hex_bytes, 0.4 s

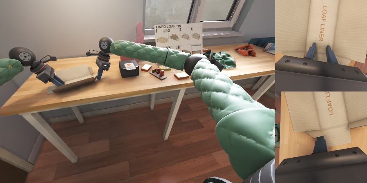R -249 391 608, -36 91 -22, -52 0 85, 0. L -454 396 537, 38 91 19, 45 0 -89, 34. Base. Camera 412, 0 64 77, 100 0 0

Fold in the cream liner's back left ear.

8E58A2820800800800FF7800800800800800800AF8800800800
